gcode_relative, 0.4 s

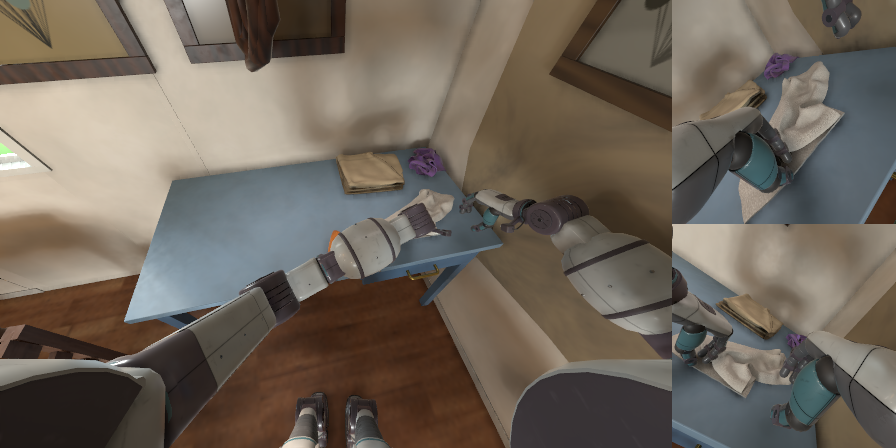R 593 -464 943, 19 5 -98, 96 21 20, 49, tips 21 23 153, 30 93 155, 5 93 154. L 611 -268 823, 0 0 -100, -99 17 0, 7, tips 21 -44 154, 30 -72 155, 6 -72 155. Base. Head 0 52. Camera 100 0 1542, 62 0 -79, 0 -100 0

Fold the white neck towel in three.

T1 G91 G1 X0.0 Y0.0 Z0.0 A0.0 B0.0 C0.0 S48.9
T2 G91 G1 X-6.7 Y-0.2 Z1.1 A-0.1 B-0.2 C-1.0 S9.6
T2 M100 (thumb) -0.1 1.7 0.4
T2 M100 (index) 0.2 -1.0 0.2
T2 M100 (middle) -1.0 0.4 0.5
